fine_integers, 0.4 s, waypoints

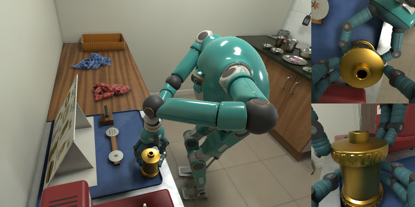R 416 426 57, 14 98 -16, 99 -14 1, 57, tips 0 -40 146, 12 33 146, -12 33 146. L 412 432 114, -2 0 -100, -94 -34 2, 71, tips 0 43 145, 12 -45 146, -12 -45 147. Camera 463 943 737, -8 -80 -59, -100 5 7
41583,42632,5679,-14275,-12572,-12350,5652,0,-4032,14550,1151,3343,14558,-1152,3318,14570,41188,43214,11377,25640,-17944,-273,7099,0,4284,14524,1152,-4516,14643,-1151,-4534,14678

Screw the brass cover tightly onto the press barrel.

41566,42561,5695,-14218,-12619,-12310,4149,0,-1131,13850,1152,1344,14061,-1151,1315,14116,41659,42611,15837,25585,-17984,-246,8132,0,4943,14528,1152,-4965,14642,-1151,-4883,14677
